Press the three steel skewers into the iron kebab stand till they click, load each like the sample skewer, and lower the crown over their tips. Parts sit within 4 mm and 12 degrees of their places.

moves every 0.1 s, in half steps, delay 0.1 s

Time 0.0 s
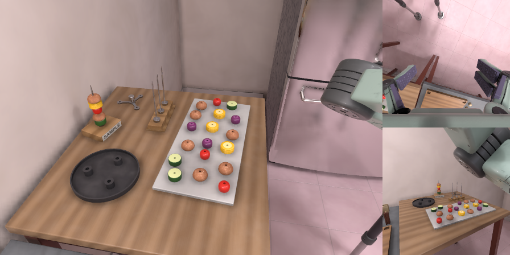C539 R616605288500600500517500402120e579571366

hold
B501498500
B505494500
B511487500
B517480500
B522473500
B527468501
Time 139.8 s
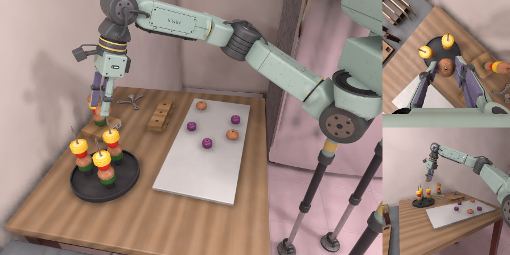C539 R443601403468593481450501587040e538578451

hold
hold
R500506500
R501514498
R501520498
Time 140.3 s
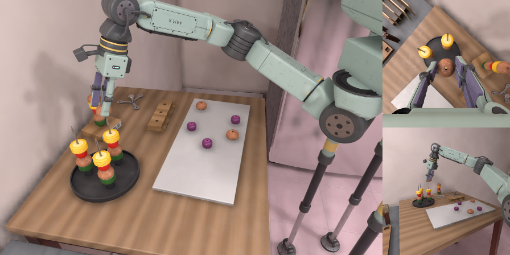C539 R443602403468593481450500587040e538579452

R500526500
R499540502
R501556503
R500566500
R500564500500500500512
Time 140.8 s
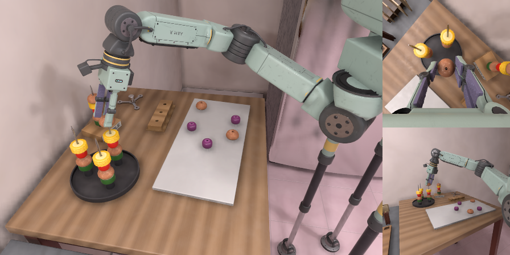C539 R443614403468593481450500587040e539584455

R501538498
R502514501
hold
R500500500
hold
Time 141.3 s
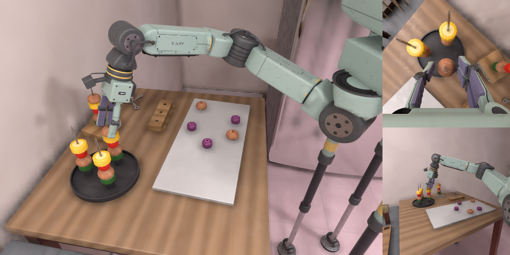C539 R444618403468593481450500587052e539586457

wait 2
R502468501
R507440504500498500500
R529428509500492500500
R557446517500484500500
R583480526500476500500
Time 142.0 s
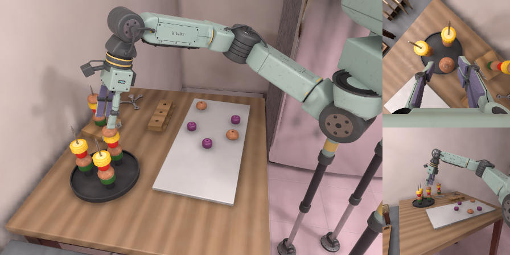C539 R446609404468593480448500586052e541582456

R601514531500472500500
R609536533500470500500
R610544532501470498500
R608546531499470497500e571558563
R606546531499470497500e575558556
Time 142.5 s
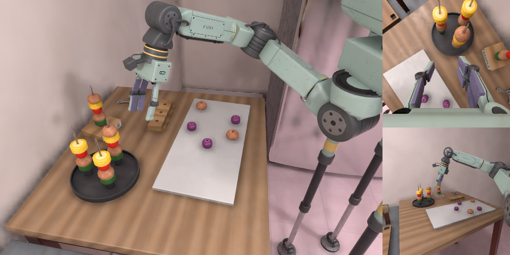C539 R471611411472593474430499571052e558587473

R607546532499470497500e577560550
R607546532499470497500e581554543
R607546530499470497500e580556536
R607548532501468498500
R610546532501468498500
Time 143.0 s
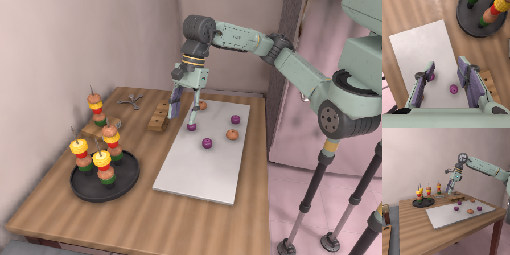C539 R498623419480593468414499552052e578602485

R609546533499470497500
R607544532499470497500
R604544531499470497500
R592540527501474498500e595526501
R575534522501480498500e585508498
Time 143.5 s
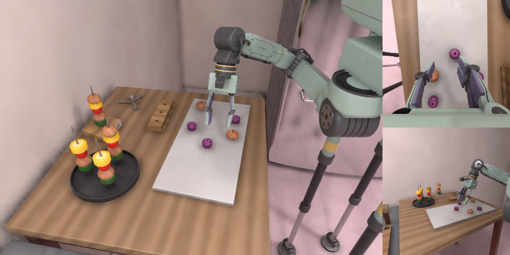C539 R525634427489593464404499527052e602618490

R542518511501488498500e548502499
R516508504499494497500e514502499
hold
hold
R499516502
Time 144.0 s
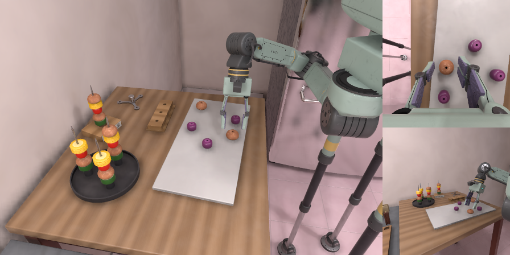C539 R535638430493593463402500518052e613619489

R499534502
R499544502
R499540502
R500526500
hold
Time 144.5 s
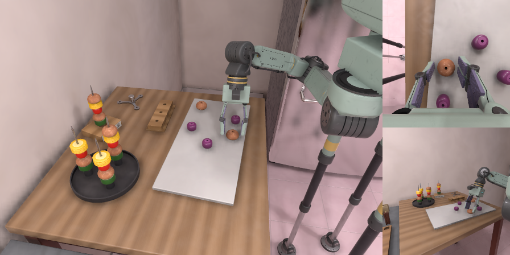C539 R535646431494593463402500518052e615624488

hold
R500498500500500500487
hold
hold
hold
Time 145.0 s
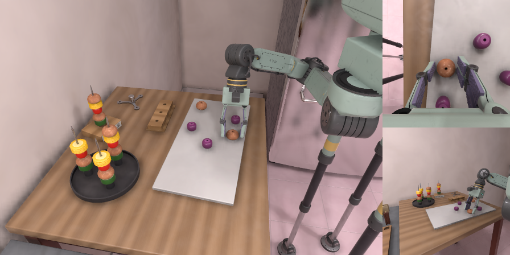C539 R535647430494593463402500518043e615625488

hold
hold
hold
R495474497500502500500
R486448492500504500500
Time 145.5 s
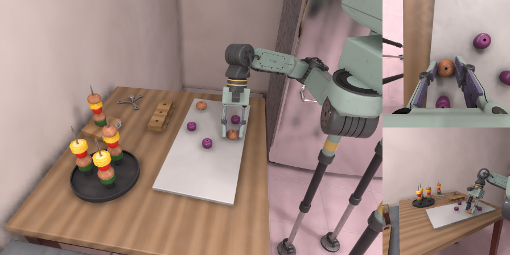C539 R535647430494593463402500518040e614624488

R459438478500508500500
R433444464500514500500
R415452455500518500500
R410456452500520500500
R407458448500520500500
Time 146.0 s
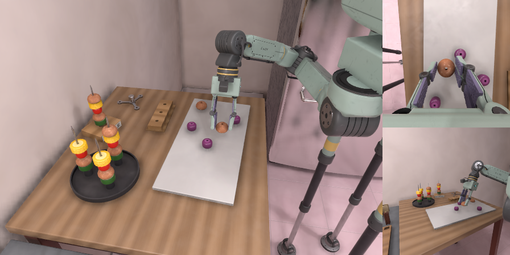C539 R521633423490593464404501528040e595609489

R406460447499520502500
R405460449499520502500
R404458451499522502500
R407458450501522503500
R407458450501522503500
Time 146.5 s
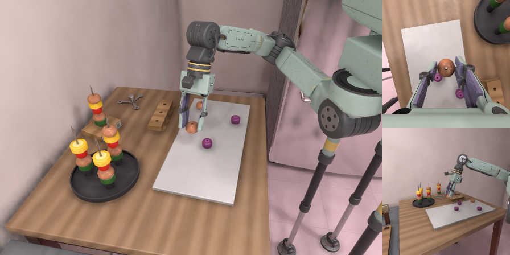C539 R499623411485593466410501543040e575598484

R405458449499520502500
R406460452499520502500
R407460453499522502500
R408460451501522503500
R407460450501522503500
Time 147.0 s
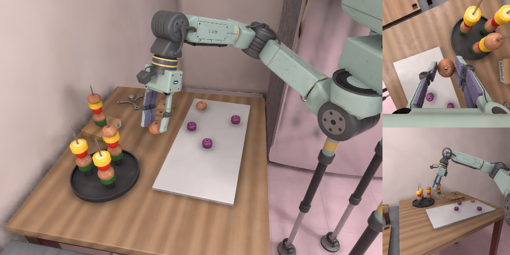C539 R473611397479593470420501560040e551583467

R404460451501520503500
R404462451499520502500
R406464452501522503500
R418478458501520503500e444496418
R432490466501516503500e451512431
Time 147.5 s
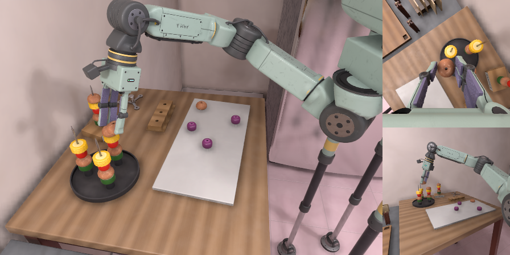C539 R451602385474593474431501572040e537577449

R459502483e472512460
R484502496
hold
hold
hold
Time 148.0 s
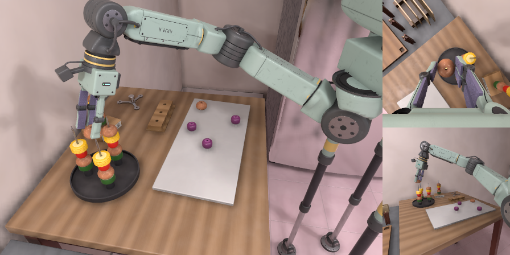C539 R442601381471593476436500577040e531578440

hold
R500506500500502500500
R501514498
R501520498
R500524500
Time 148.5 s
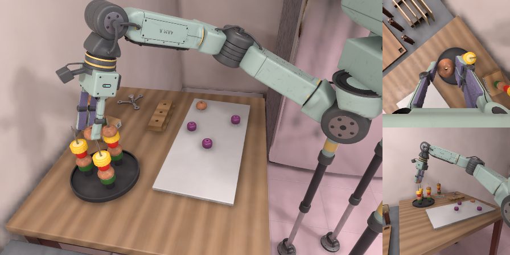C539 R442602381471593476436500577040e531579440

R500540500
R500558500
R500566500
R500562500500500500512
R500540500
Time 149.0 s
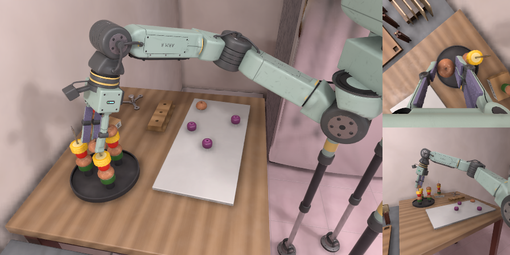C539 R442614381471593476436500577040e531584444

hold
hold
hold
hold
hold
R502470501
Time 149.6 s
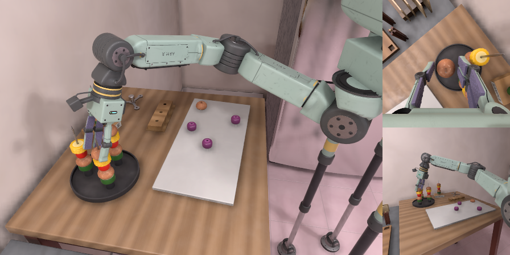C539 R442619381471593476436500577052e531586445

R505438507
R518416526498502499500
R535422548498504499500
R549444574500508500500
R560476587500510500500
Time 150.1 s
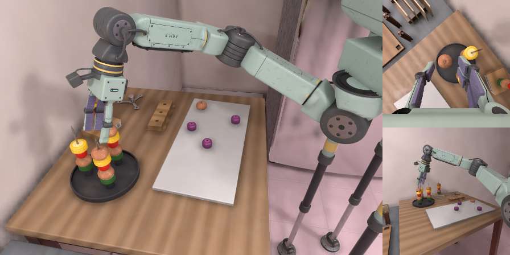C539 R447603387471593476438501578052e537578450

R566508592501510498500
R566526592501508498500
R566538592501508498500
R565544591499510497500
R564544589499510497500
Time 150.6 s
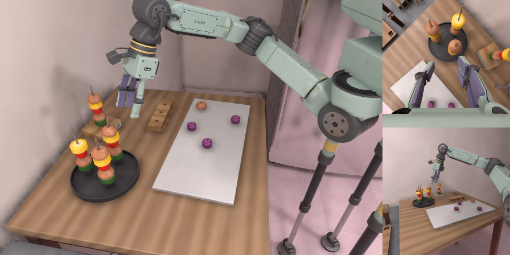C539 R464606411468593479445500583052e556582470

R564544589499510497500
R565544591501508498500
R564544589500508500500
R565544591501508498500
R566542589499510497500
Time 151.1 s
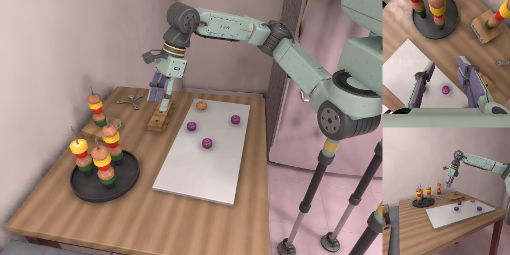C539 R479616431467593482451500587052e574590482

R564542589501510498500
R564542589500510500500
R565542591501508498500
R565544591501508498500
R562542588501508498500
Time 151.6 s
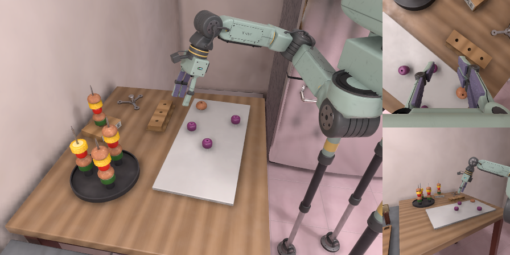C539 R495627454466593484459500591052e598600489

R562542588501510498500e579542501
R553540574500508500500
R542538557500506500500
R523522533501504498500
hold
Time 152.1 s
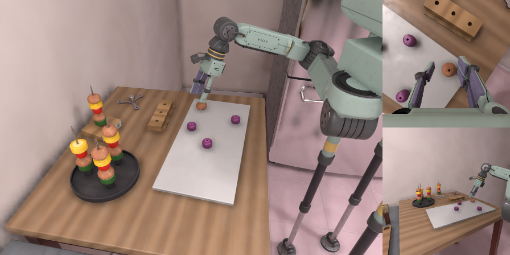C539 R510638475465593487466500594052e618611489

hold
hold
hold
R498518499
R498536499499500502500
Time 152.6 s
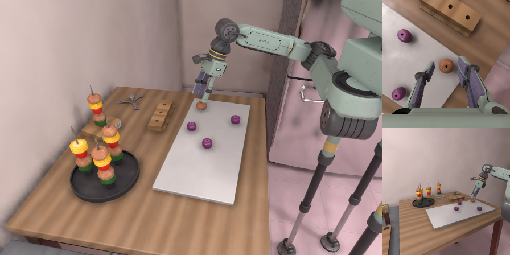C539 R511639476465593487466500594052e618611489

R500544500
R501540503
R500524500
hold
hold
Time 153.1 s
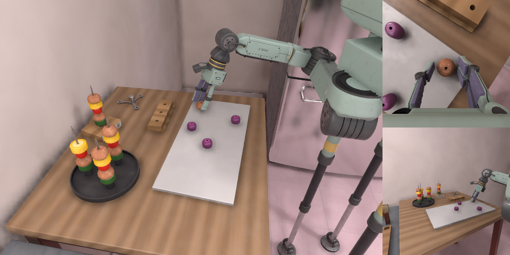C539 R511647476465593487466500594052e619615489

R500500500500500500487
hold
hold
hold
hold
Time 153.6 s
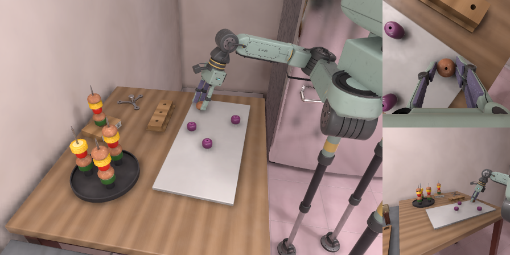C539 R511647476465593487466500594043e619615489

hold
hold
hold
R496472495
R488446489
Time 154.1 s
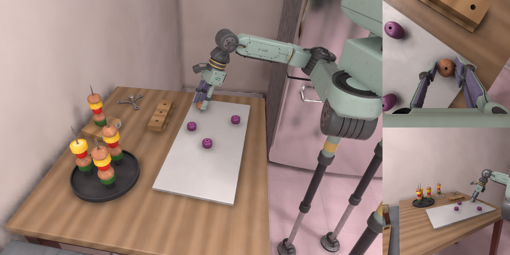C539 R511647476465593487466500594040e619615489

R465434468500502500500
R444444447500504500500
R428450432500504500500
R423452427500504500500
R422454425500504500500
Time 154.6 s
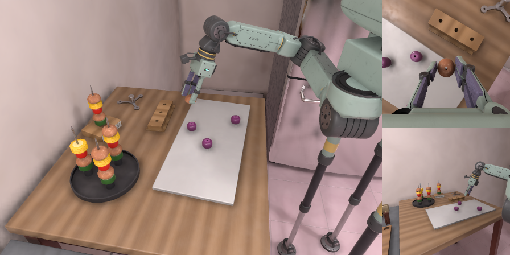C539 R496631462465593488469501595040e601602489

R423456427500504500500
R420456425500506500500
R420454425
R423456427501504503500
R425456428501504503500
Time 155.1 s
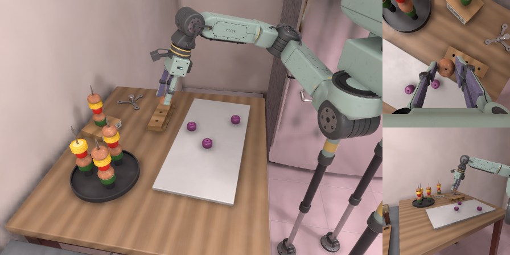C539 R476620443465593489472501596040e577590483

R422456425499506502500
R421456426
R421456426499504502500
R425456428501504503500
R422454425501506503500
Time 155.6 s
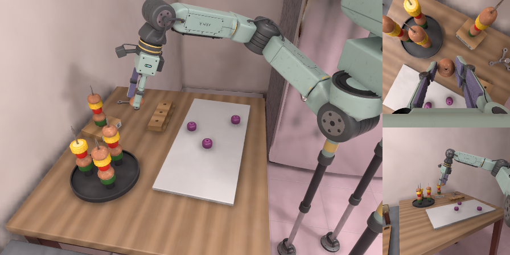C539 R458609426464593490476501597040e559583472

R423458427
R420466425502504501500
R416476423502504501500
R417488422501506503500
R418496424499506502500
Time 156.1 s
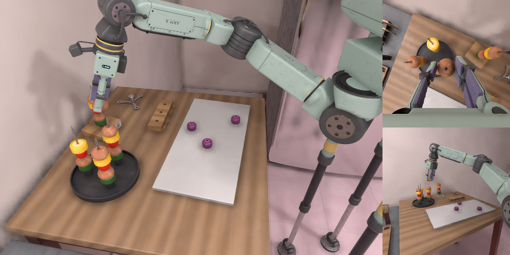C539 R437601406465593492480500598040e538576449

R428500432
R441504446501504503500
R466504470
hold
R498502504
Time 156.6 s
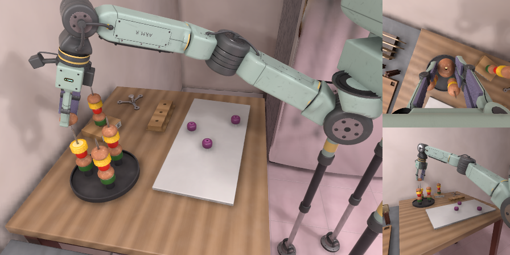C539 R423601393463593493483500599040e525576425

hold
hold
R500508500
R500514500
R500520500
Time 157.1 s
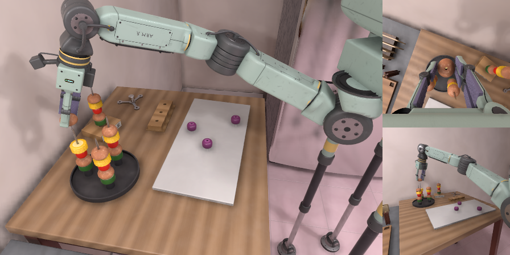C539 R423602393463593493483500599040e526577426

R500524500
R500540500
R500556500
R500566500
R499562502500500500512
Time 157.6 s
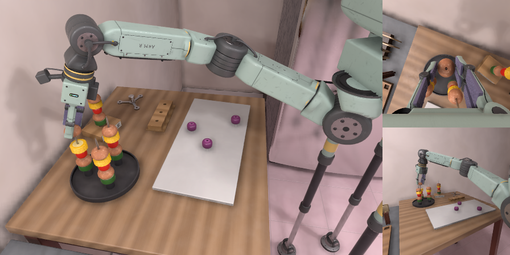C539 R423613393463593493483500599041e526582432

R500540500
hold
hold
hold
R500500500
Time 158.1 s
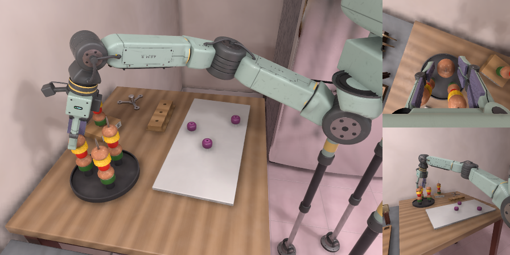C539 R423618393463593493483500599053e526584434

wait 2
R500472500
R501444503500500500484
R502420513500502500500
R505424530500508500500
R508450561500518500500
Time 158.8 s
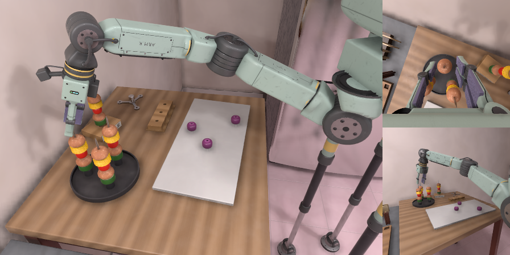C539 R424607395463593494484500599041e526580430

R513478591500528500500
R516498610500534500500
R518506611500534500500
R517510613500534500500
R518510614501534498500
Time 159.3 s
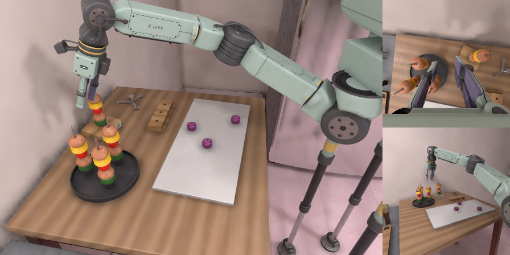C539 R428603421462593504513501599037e533576442

R518510614501534498500
R519510612500534500500
R518510611500534500500
R517512609500534500500
R517520609501534498500
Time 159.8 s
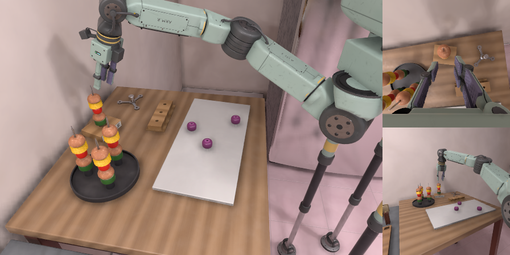C539 R432605447465593514539501592037e538576449

R517534604501532498500
R515554592500528500500
R514570584502526501500
R513580577502524501500
R512580575500522500500
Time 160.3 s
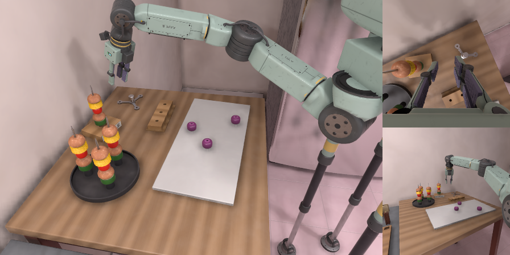C539 R436620474471593523563500578037e543583458

R512582575500522500500
R512580575500522500500
R511572565500520500500
R508556552500516500500
R506530528
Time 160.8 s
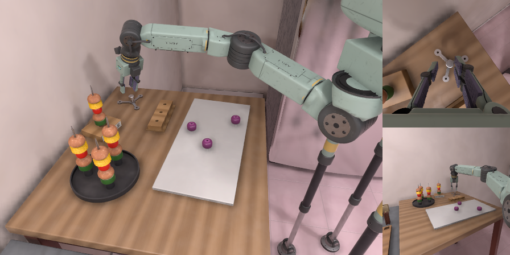C539 R439638490475593527575500566037e543590462

R502510510502504501500
hold
hold
R500528500
R501552498500500500480
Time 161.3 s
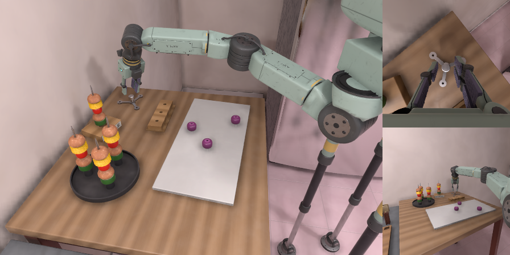C539 R439642492476593529577500564037e544593463

R501544498
hold
hold
R500500500
hold
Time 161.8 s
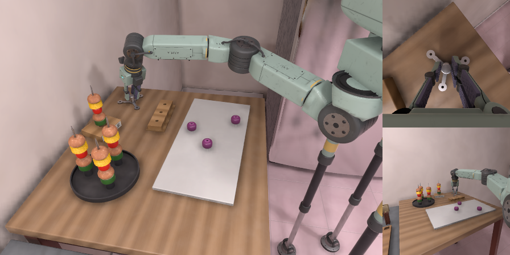C539 R440647492476593529577500564024e544595465

hold
hold
R500500500500500500490
hold
hold
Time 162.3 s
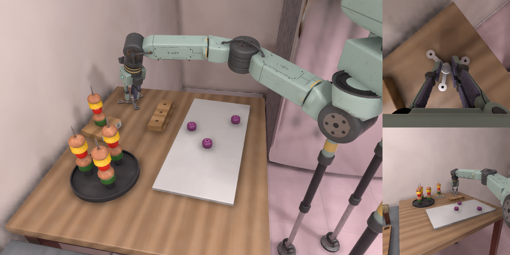C539 R439647492476593529577500564023e544595465

hold
hold
R499470493
R500438484
R498410465
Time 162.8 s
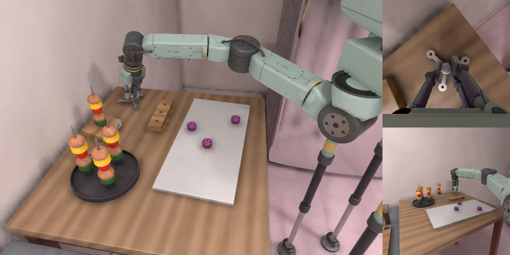C539 R439644491476593529577500564023e544595464

R499404447
R497400437
R499400434
R499398434
R497402433
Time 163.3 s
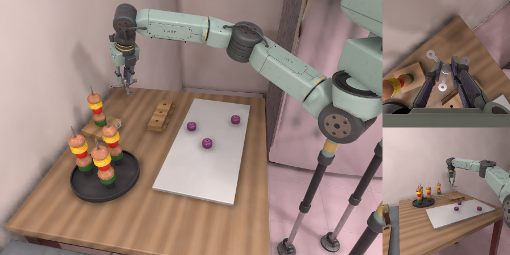C539 R439616475476593529577500564023e542580456

R497410426501502498500
R496420414
R496442401500502500500
R498460390
R497480383e481488467
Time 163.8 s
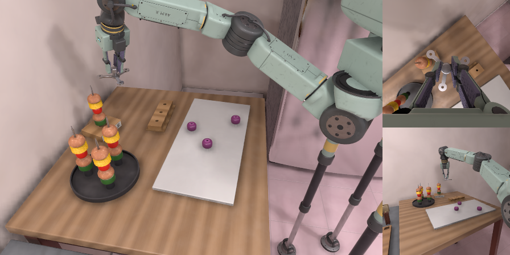C539 R438599455476593529578500563023e538572446

R497492383
R496500380498502499500
R496500380
R497500378
R496498380
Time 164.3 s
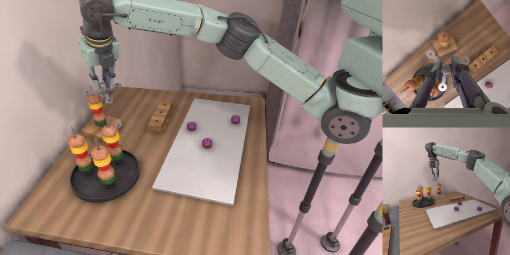C539 R437597422477593529578500562023e532569433

R498500381500502500500
R497500383
R497502396
R497504417
R499504454
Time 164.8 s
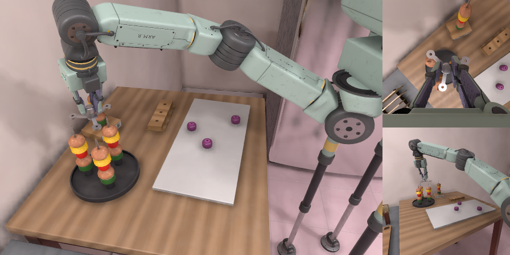C539 R436598394477593529579500561023e526570416

hold
hold
hold
R498500499
R498504499
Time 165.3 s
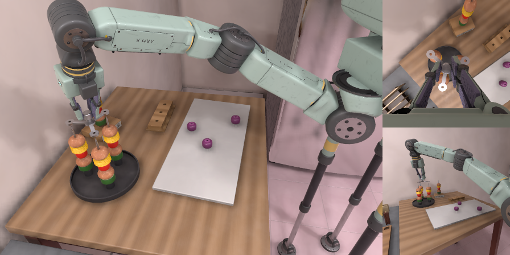C539 R436598392477593529579500562023e526570415

R498510499500502500500
R500514500
R500516500
R500520500
R500526500
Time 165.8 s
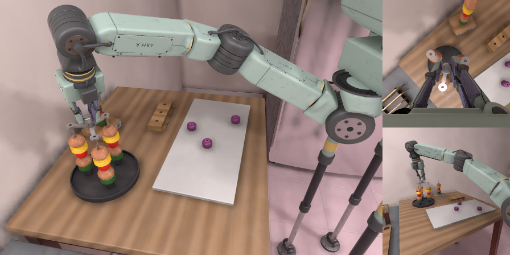C539 R436602392477593529579500561023e525571417

R501534498
R500540500
R500534500500500500511
hold
hold
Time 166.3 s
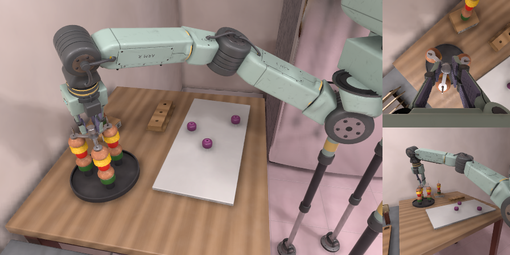C539 R436610392477593530579500561027e525574420

hold
hold
hold
R500478500500500500516
R504454497
R512428486
